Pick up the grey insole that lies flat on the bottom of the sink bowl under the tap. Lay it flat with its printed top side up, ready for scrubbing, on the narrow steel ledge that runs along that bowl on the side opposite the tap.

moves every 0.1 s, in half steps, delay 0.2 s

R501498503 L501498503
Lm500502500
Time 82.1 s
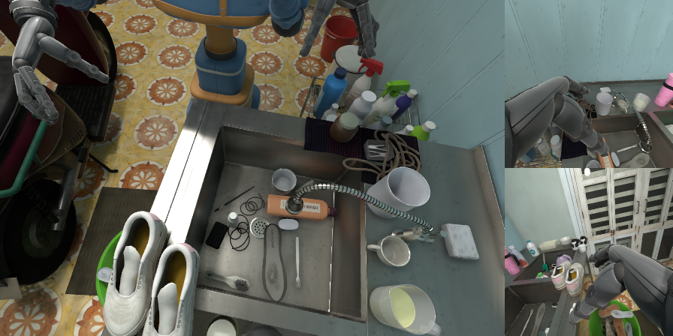C564 R423592330563565458453490412096t517487622i529606624m506607625r482607621e394603439 L544576349503577437400506502096t517513622i529394624m506393625r482393621e531607419

Lm500519499r501511502
Lm500544486r504542495
Li500501500m500556464r505564468
Lm500544457r504554450
Lm500521467r501527455
hold
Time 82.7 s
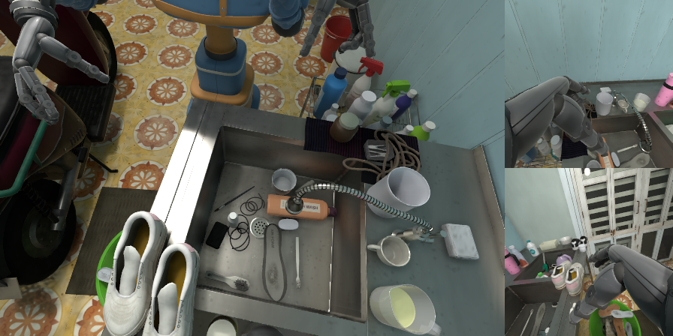C564 R423592330563565459453490412096t517487622i529606624m506607625r482607621e394603439 L544576349504578437400506502076t517513622i529395624m506445602r487447606e531607419

Lm500502493r500501492
Li500501501m500500495r500499494
L495500497497504496500t500494502i499509502r500499496
L488504489495510488500t500492502i499508502
L482508483494516481500t500489503i499515503m500500498r500500498
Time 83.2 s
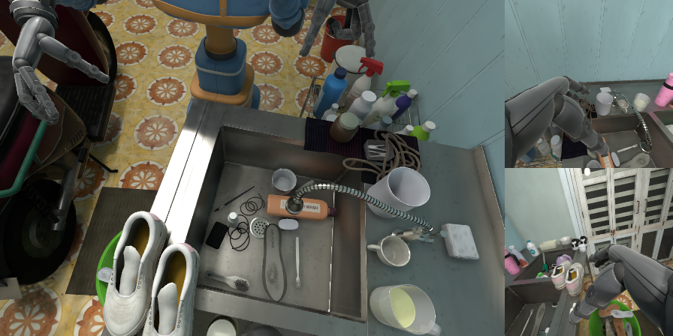C564 R423592330563565459453490412096t517487622i529606624m506607625r482607621e394603439 L544576349504577437400506502070t517513622i529395624m506457576r487460568e531607419

L477510479492522477500t500499500i500501499m500500501r500500499
L472510476488524476500t500497500i500500499m500500501
L472512476488524476500t500484502i499512501m500500499r500500499
L473512474487524477500t500499500i500499500m500499500r500500501
L473512474487526477500t500492501i499510501m500500499r500499500e563496509
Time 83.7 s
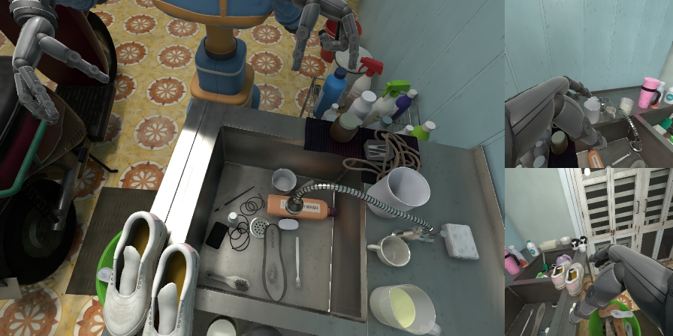C564 R423592330563565459453490412096t517487622i529606624m506607625r482607621e394603439 L537579342506571430405527518057t517504624i528405625m506456575r487460566e539608426

L472510476487526477500t501484500i499517498m500500497r500500498e567492502
L474510477486526479500t500502499i500498499m500501500r500500501
L476510476486526479500t500509498i501488499m500500501
L476510476486526479500r500500502
L474510477485528481500i501492499
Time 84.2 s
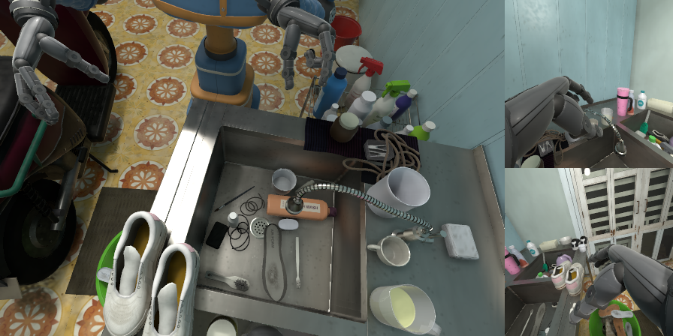C564 R423592330563565458453490412096t517487622i529606624m506607625r482607621e394603439 L529583335502560420420549535038t517491625i527418626m506457573r487460566e555607429

L475508478487528482500
L477508479486528484500
L478508477484528483500
L478508477484528483500
L478506477486530484500
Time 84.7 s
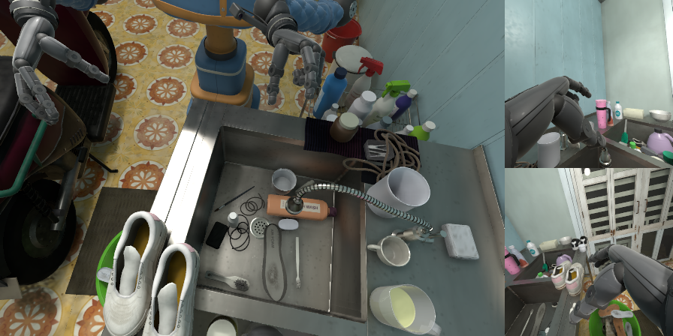C564 R423592330563565459453490412096t517487622i529606624m506607625r482607621e394603439 L522586327491550414442568545056t517503624i528405625m506456575r487460567e568603429

L479504480488530484500
L479504480488530484500
L481504481488530484500
L481502481488530484500
L483502482488530484500
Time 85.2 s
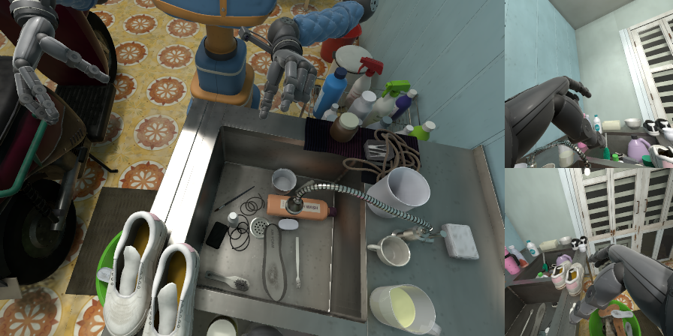C564 R423592330563565458453490412096t517487622i529606624m506607625r482607621e394603439 L515588321473541413467581548056t517503624i528405625m506456575r487460567e579597424

L483502482491530484500
L484500483491530482500
L484498483492530480500
L485498485492530480500
L487496486493528478500
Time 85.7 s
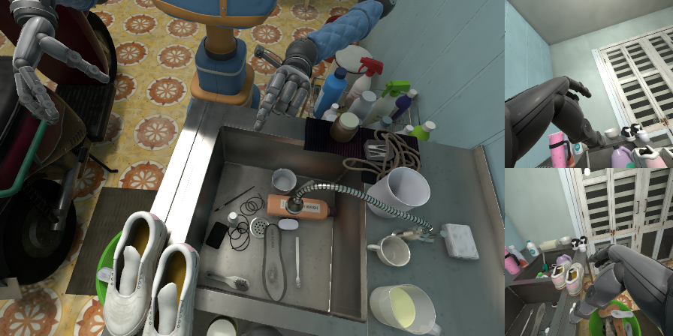C564 R423592330563565458453490412096t517487622i529606624m506607625r482607621e394603439 L510589315455539419495589545056t517503624i528405625m506456575r487460567e587590418

L487496486494526477500
L486496488495526475500
L487496491496524473500
L487496491496522473500
L489494492495522470500
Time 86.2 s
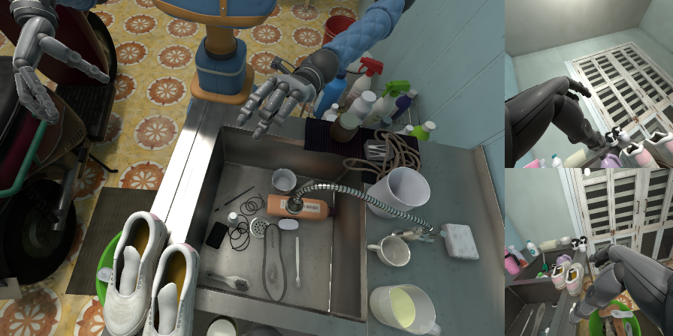C564 R423592330563565458453490412096t517487622i529606624m506607625r482607621e394603439 L505589311445546430527589538056t517503624i528405625m506456575r487460567e592582409

L490494493495520470500
L489494494496518469500
L489494494496516469500
L489492494496514469500
L488494496495514466500
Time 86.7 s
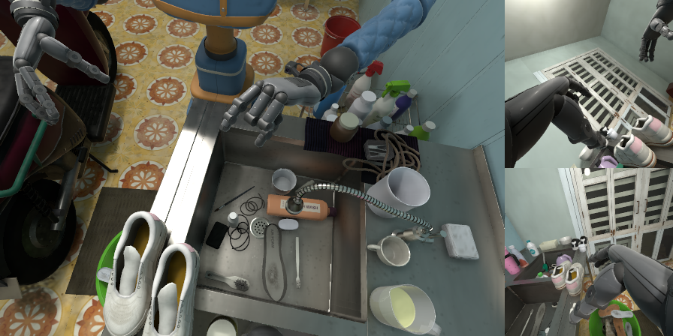C564 R423592330563566458453490412096t517487622i529606624m506607625r482607621e394603439 L503589308448559438557578526056t517503624i528405625m506456575r487460567e596566396

L489494499495514466500
L489494499495512466500
L489494499495510468500
L489496499494510469500
L491496500495510470500
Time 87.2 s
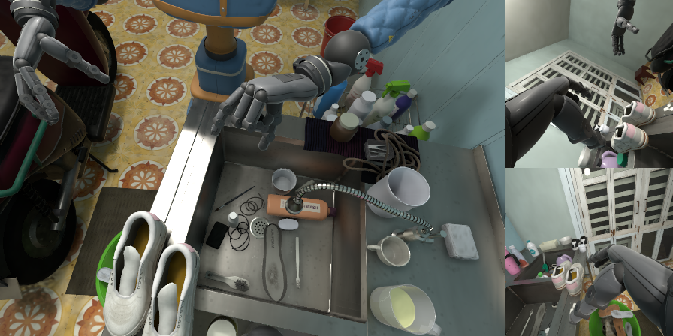C564 R423592330563565458453490412096t517487622i529606624m506607625r482607621e394603439 L501589307461570441581556514056t517503624i528405625m506456575r487460567e596548385

L493496501495508475500
L496496500498504483500
hold
hold
hold
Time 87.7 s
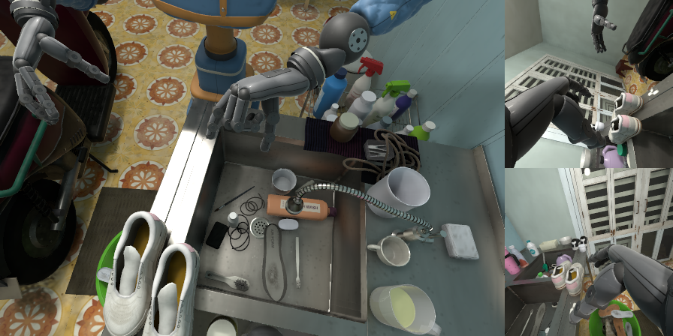C564 R423592330563565458453490412096t517487622i529606624m506607625r482607621e394603439 L500589306473575440592538506056t517503624i528405625m506456575r487460567e592533379

R499496502
hold
L498496504
L497494505
L497494505
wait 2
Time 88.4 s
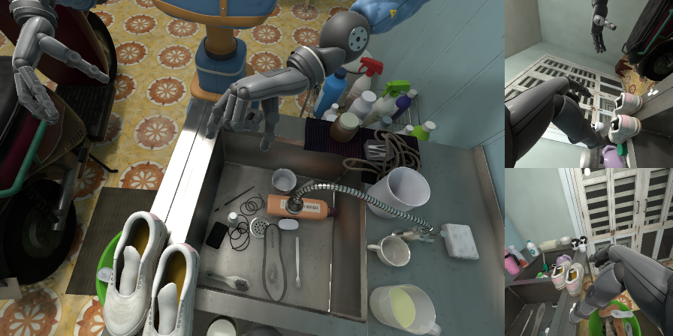C564 R423592330563566459453490412096t517487622i529606624m506607625r482607621e394603439 L499589306473575440592538506056t517503624i528405625m506456575r487460567e592532378

hold
R499502502 L498502504
R499510502e504512497 L498510504e499516497
R501520503e505526496 L498520504e499524497
R501528503e505534496 L499528502e500532496
R499534502e504538497 L499534502e500538496
R498544504e503542499 L498542504e500546496
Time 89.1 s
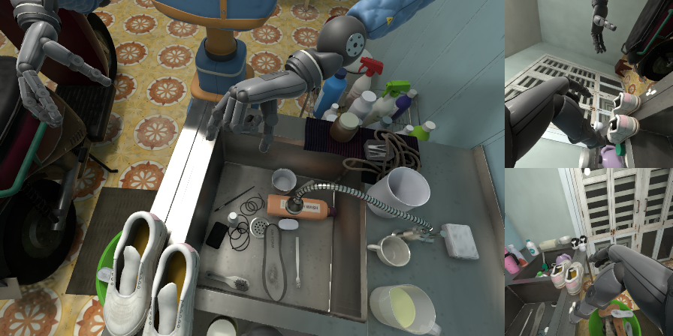C564 R424595330563566459453490412096t517487622i529606624m506607625r482607621e395606439 L499592306473575440592538506056t517503624i528405625m506456575r487460567e592536378

R498550504e504546502 L498550504e500552496
R499544502e504544497 L501544503e500548496
R499540502e502542496 L499538502e500544496
R499538502e500542496 L499536502e501544494
R499540502e501544494 L498540504e501544494
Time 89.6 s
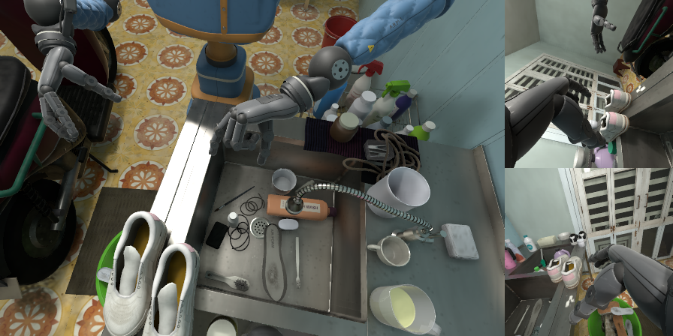C564 R423608330563566459453490412096t517487622i529606624m506607625r482607621e396618440 L499604306473575440592538506056t517503624i528405625m506456575r487460567e592549378

R499538502e501544494 L498540504e501546494
R499540502e502544496 L499540502e501546494
R499538502e501542494 L499536502e501544494
R501538503e500542496 L499538502e501544494
R501536503e501542494 L498538504e501544494
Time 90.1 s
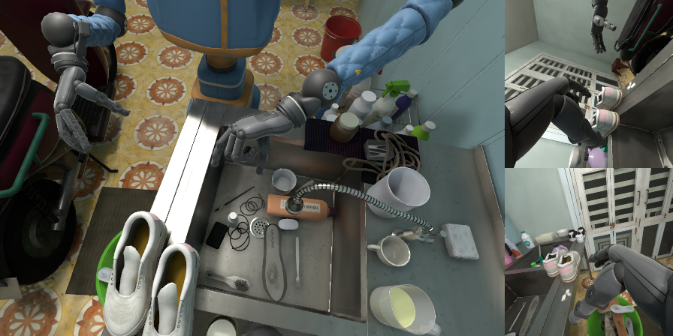C564 R423620330563565458453490412096t517487622i529606624m506607625r482607621e396630439 L499616306473575440592538506056t517503624i528405625m506456575r487460567e593562377

R498540504e500544496 L498538504e501546494
R498540504e500544496 L499540502e503548495
R499538502e501544494 L501538503e503546495
R499536502e502542492 L501536503e503544495
R499538502500500500500e501542494 L499538502e501546494
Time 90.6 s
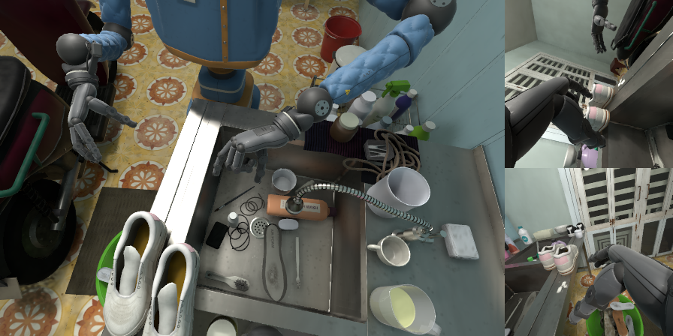C564 R423631330563566459453490412096t517487622i529606624m506607625r482607621e396642439 L499628306473575440592538506056t517503624i528405625m506456575r487460567e595575376

R499538502e501542494 L498538504e502546492
R499536502e499542493 L498536504e502544492
R499536502e501542494 L499536502e502546492
R499538502e500542496 L499536502e501548494
R501536503e500542496 L499534502e503546495
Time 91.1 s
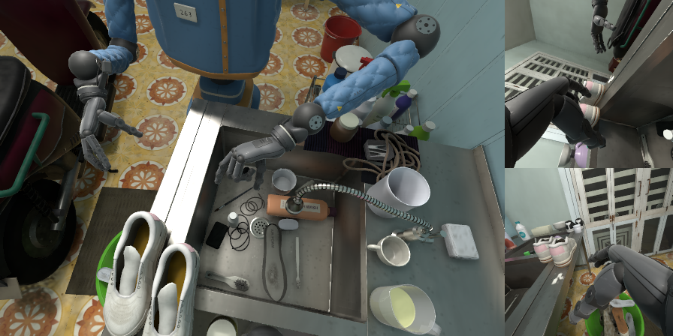C564 R423642330563566459453490412096t517487622i529606624m506607625r482607621e396655438 L499639306473575440592538506056t517503624i528405625m506456575r487460567e596587375

R500536504e500542496 L498536504e503546495
R498536504e501542494 L500536504e503546495
R499530502e502542492 L500532504e504544493
R501522503e500542487 L498522504e504540493
R501514503e501530489 L499514502e503530495
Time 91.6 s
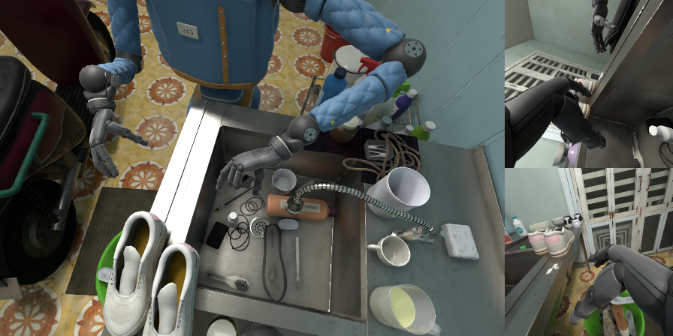C564 R423654330563566459453490412096t517487622i529606624m506607625r482607621e397667438 L499650306473575440592538507056t517503624i528405625m506456575r487460567e598600374

Re501514494 Le499516497
hold
hold
L499500502
hold
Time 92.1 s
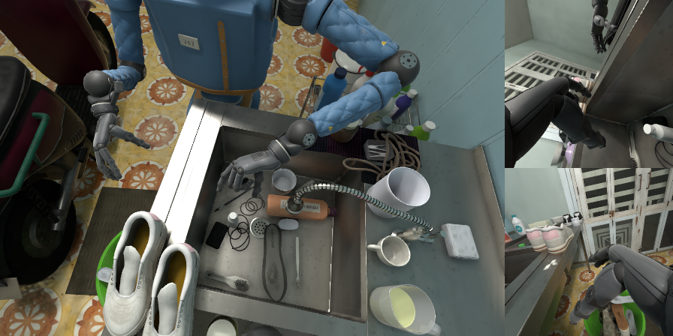C564 R423657330563566458453490412096t517487622i529606624m506607625r482607621e397673436 L499653306473575440592538506056t517503624i528405625m506456575r487460567e599607374

hold
L509514500496502498500
L525538495490506497500
R499498502 L539560487489510494500
L550574479490512490500
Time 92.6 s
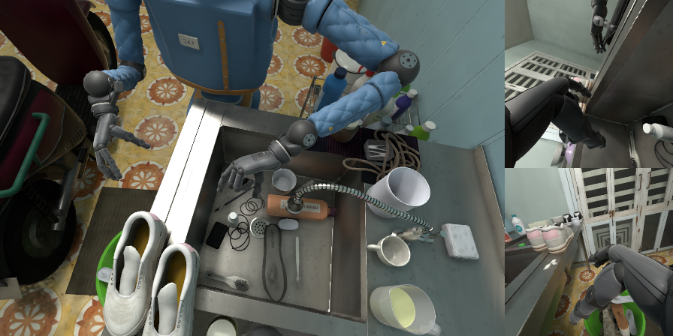C564 R423657330563566459453490412096t517487622i529606624m506607625r482607621e397673436 L500655306473575439593538505056t517503624i528405625m506456575r487460567e599607374

L555578468493510487500
L555578464500506484500
L553574456503500481500
L550572449506494480500
L543566448508490481500
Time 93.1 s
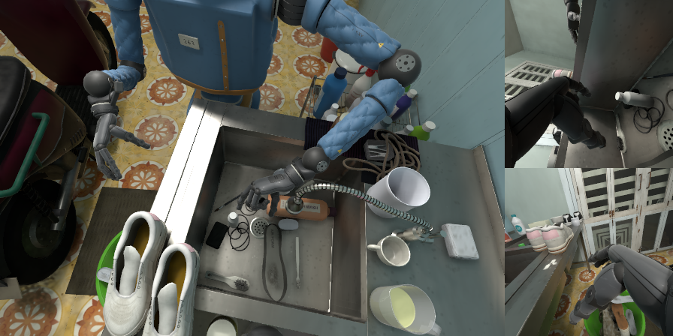C564 R423657330563566459453490412096t517487622i529606624m506607625r482607621e397673436 L514675298474573436596529494056t517503624i528405625m506456575r487460567e596603370

L535560451508488484500
L525552457508490486500
L519544465506492489500
L509528478503494495500
L504510493
